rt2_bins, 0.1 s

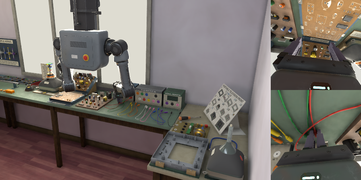R 448 -45 19, 38 7 -92, -19 98 0, 12. L 337 439 184, 39 -1 -92, 2 100 0, 94. Base. Camera -1500 -1006 887, 87 36 -33, 38 -92 0

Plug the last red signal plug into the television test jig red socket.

0 128 125 138 128 128 126 255 128 128 128 128 128 128 0 128 128 128
